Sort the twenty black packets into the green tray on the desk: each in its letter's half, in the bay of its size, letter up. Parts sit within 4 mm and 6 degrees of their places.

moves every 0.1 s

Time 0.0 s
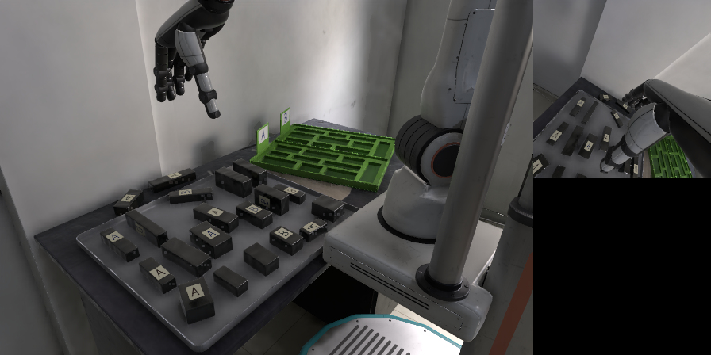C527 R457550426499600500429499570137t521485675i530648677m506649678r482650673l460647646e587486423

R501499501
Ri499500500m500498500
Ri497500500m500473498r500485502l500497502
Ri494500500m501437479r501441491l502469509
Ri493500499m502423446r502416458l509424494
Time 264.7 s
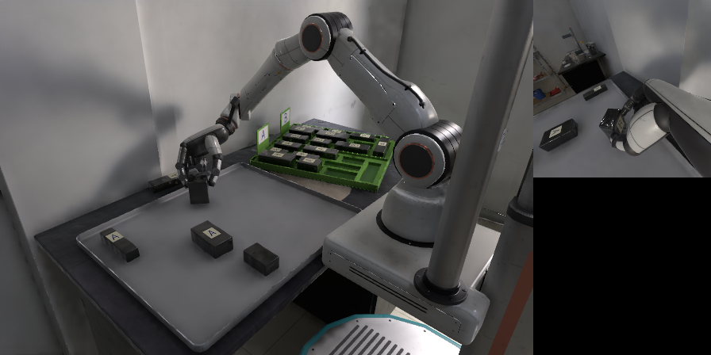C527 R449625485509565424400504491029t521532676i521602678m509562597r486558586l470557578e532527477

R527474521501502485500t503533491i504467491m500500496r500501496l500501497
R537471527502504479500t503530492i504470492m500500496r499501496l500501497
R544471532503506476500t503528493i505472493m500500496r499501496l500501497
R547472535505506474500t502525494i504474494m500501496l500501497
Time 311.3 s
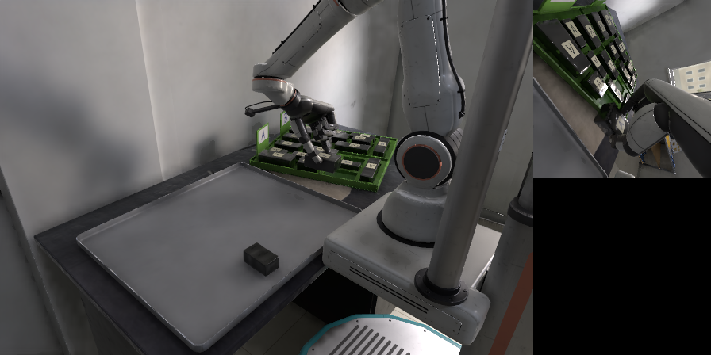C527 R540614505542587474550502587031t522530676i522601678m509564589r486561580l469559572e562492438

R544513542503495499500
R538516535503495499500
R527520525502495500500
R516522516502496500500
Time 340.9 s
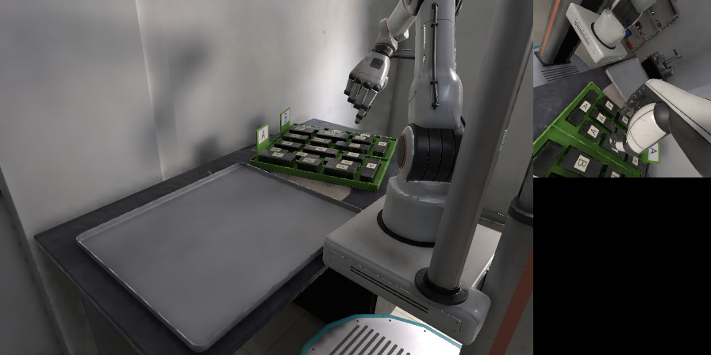C527 R575596545478597511457500410031t521531676i521603678m509562605r486558594l469556583e587504472

Rl501499501
hold
hold
hold
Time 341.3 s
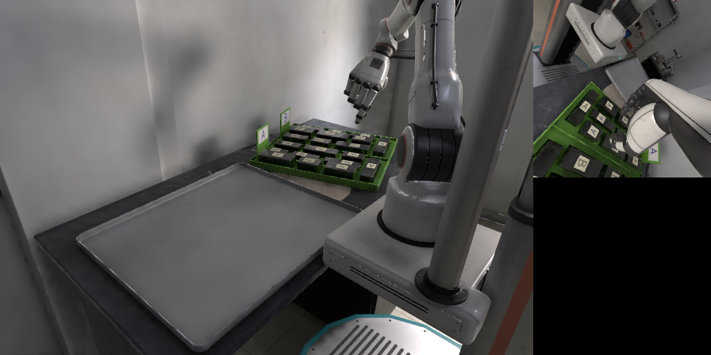C527 R575596545478597511457500410031t521531676i521603678m509562605r486558594l470555584e587504472

hold
hold
hold
hold
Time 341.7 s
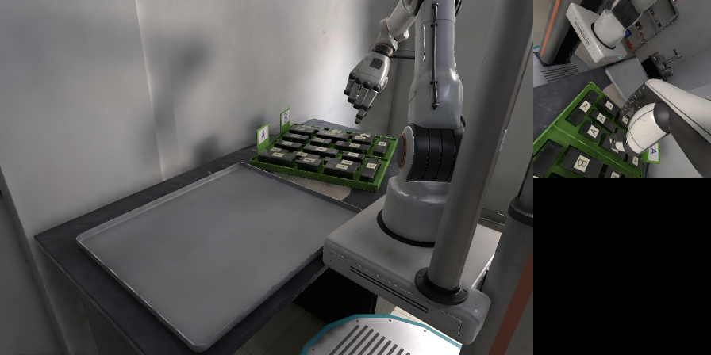C527 R575596545478597511457500410031t521531676i521603678m509562605r486558594l470555584e587504472

done
